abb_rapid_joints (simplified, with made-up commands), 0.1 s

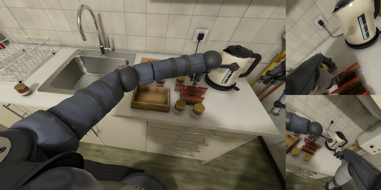R joints 98 61 -64 129 80 -99 65, 440 -220 292, 0 0 -100, 100 0 0, 96, tips 15 -12 123, 21 106 124, 4 106 125, -13 107 122, -28 104 102. L joints 77 -2 -75 64 36 -86 72, 656 -65 95, 0 0 -100, -98 -18 0, 21, tips 15 -29 124, 23 -65 125, 7 -65 125, -10 -40 66, -21 -39 60. Torso joints 736. Camera 122 27 533, 61 23 -76, 35 -94 0
T_ROB_R: MoveAbsJ [98.4,60.6,-63.8,129.3,79.9,-99.2,64.7], v10, fine, tool0;
T_ROB_R: g_MoveTo 96.0;
T_ROB_R: Set_thumb [15.0,-12.0,123.1];
T_ROB_R: Set_index [21.1,105.6,124.2];
T_ROB_R: Set_middle [4.0,106.3,125.3];
T_ROB_R: Set_ring [-12.5,106.7,121.6];
T_ROB_R: Set_little [-28.1,104.4,102.2];
T_ROB_L: MoveAbsJ [76.7,-1.9,-74.8,63.5,35.9,-86.2,71.7], v10, fine, tool0;
T_ROB_L: g_MoveTo 21.0;
T_ROB_L: Set_thumb [15.3,-28.9,124.4];
T_ROB_L: Set_index [23.5,-64.5,125.3];
T_ROB_L: Set_middle [6.8,-65.2,125.4];
T_ROB_L: Set_ring [-10.2,-40.1,66.1];
T_ROB_L: Set_little [-21.2,-38.7,59.8];
Set_torso [735.7];

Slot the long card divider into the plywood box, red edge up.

T_ROB_R: MoveAbsJ [98.4,60.5,-63.8,129.3,79.9,-99.3,64.8], v10, fine, tool0;
T_ROB_L: MoveAbsJ [74.8,-1.9,-75.6,63.0,34.5,-84.4,72.3], v150, fine, tool0;
T_ROB_L: g_MoveTo 21.1;
T_ROB_L: Set_thumb [15.3,-29.1,124.3];
T_ROB_L: Set_index [23.5,-64.5,125.8];
T_ROB_L: Set_middle [6.8,-65.1,125.5];
T_ROB_L: Set_ring [-10.3,-40.2,66.1];
T_ROB_L: Set_little [-21.4,-38.6,60.2];
